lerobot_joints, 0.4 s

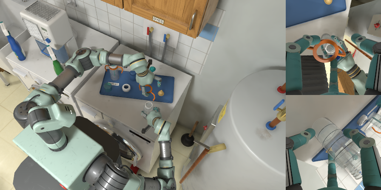R joints 23 29 -29 115 -154 84 143, 500 -83 67, 42 60 -68, 39 56 73, 65, tips 0 -50 147, 33 13 152, -34 14 152. L joints 87 11 -74 88 -138 110 -6, 552 -43 241, 21 -21 -96, 67 -68 29, 68, tips 0 49 147, 34 -19 147, -34 -18 147. Torso joints 439. Base. Camera -41 -389 1252, 45 29 -85, 58 -81 2
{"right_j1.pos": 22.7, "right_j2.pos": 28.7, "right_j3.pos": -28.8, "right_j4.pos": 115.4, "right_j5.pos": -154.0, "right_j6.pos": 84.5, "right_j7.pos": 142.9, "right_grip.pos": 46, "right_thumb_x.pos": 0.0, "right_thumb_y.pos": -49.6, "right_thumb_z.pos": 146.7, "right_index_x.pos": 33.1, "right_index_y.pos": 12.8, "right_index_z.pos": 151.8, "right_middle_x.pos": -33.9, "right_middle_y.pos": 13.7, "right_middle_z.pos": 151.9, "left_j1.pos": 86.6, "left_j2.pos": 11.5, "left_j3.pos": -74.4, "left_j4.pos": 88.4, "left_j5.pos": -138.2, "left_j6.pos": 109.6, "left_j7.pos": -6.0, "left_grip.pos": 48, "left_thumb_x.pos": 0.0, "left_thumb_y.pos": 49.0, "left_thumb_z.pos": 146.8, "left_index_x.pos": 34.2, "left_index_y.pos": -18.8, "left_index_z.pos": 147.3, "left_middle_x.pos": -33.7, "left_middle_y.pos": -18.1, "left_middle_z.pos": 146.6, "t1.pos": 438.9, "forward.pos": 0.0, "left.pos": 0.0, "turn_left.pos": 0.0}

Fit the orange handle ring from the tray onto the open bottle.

{"right_j1.pos": 21.9, "right_j2.pos": 28.3, "right_j3.pos": -28.6, "right_j4.pos": 114.6, "right_j5.pos": -154.0, "right_j6.pos": 83.8, "right_j7.pos": 142.1, "right_grip.pos": 36, "right_thumb_x.pos": 0.0, "right_thumb_y.pos": -49.8, "right_thumb_z.pos": 146.7, "right_index_x.pos": 11.6, "right_index_y.pos": 9.3, "right_index_z.pos": 147.1, "right_middle_x.pos": -11.8, "right_middle_y.pos": 9.5, "right_middle_z.pos": 147.1, "left_j1.pos": 80.4, "left_j2.pos": 8.1, "left_j3.pos": -77.2, "left_j4.pos": 89.6, "left_j5.pos": -139.3, "left_j6.pos": 103.8, "left_j7.pos": -8.2, "left_grip.pos": 38, "left_thumb_x.pos": 0.0, "left_thumb_y.pos": 49.2, "left_thumb_z.pos": 146.8, "left_index_x.pos": 20.3, "left_index_y.pos": -16.8, "left_index_z.pos": 144.3, "left_middle_x.pos": -20.2, "left_middle_y.pos": -16.7, "left_middle_z.pos": 143.7, "t1.pos": 437.4, "forward.pos": 0.0, "left.pos": 0.0, "turn_left.pos": 0.0}
